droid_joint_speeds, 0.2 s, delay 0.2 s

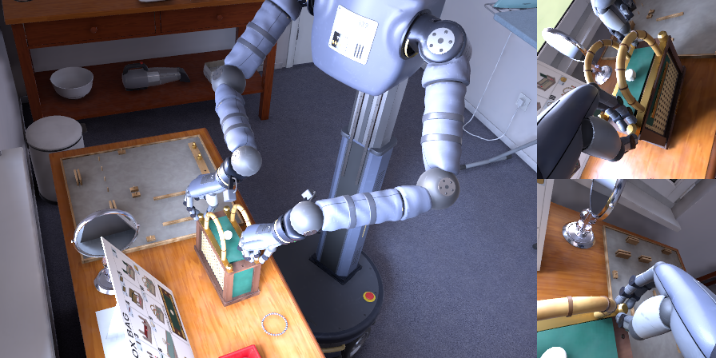R joints 43 7 -66 73 7 -102 109, 554 -74 147, 0 0 -100, 56 -83 0, 9, tips 13 35 124, 24 58 125, 6 60 125, -10 41 57, -22 41 52. L joints 38 32 -53 79 71 -55 -40, 549 124 147, 0 0 -100, -41 91 0, 10, tips 14 -34 124, 24 -61 126, 6 -58 125, -10 -42 57, -22 -41 52. Torso joints 899. Base. Camera 1247 684 1202, -58 -46 -67, -68 73 9

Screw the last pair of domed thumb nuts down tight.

[0.01, 0.00, 0.00, -0.01, 0.00, 0.00, 0.00, 1.00, 0.000, 0.000, 0.000, 0.000, 0.000, 0.000, 0.000, 0.000, 0.000, -0.002, 0.006, -0.004, 0.000, 0.000, 0.000, -0.01, 0.01, 0.01, 0.02, 0.00, 0.00, 0.00, 1.00, -0.001, 0.013, 0.004, 0.002, -0.006, 0.002, 0.000, -0.007, 0.001, 0.000, 0.000, 0.000, 0.000, 0.000, 0.000, 0.000, 0.000, 0.000, 0.00]
